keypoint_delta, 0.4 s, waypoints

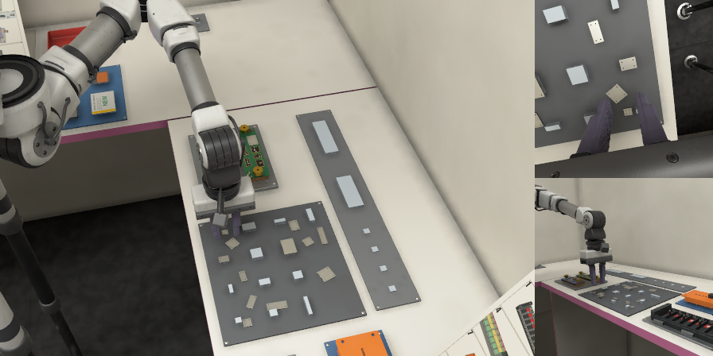R -86 964 770, 0 100 0, -97 0 -24, 28. Base. Camera 1018, 0 73 69, 100 0 0

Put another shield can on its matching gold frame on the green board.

R494518464500499498500499498
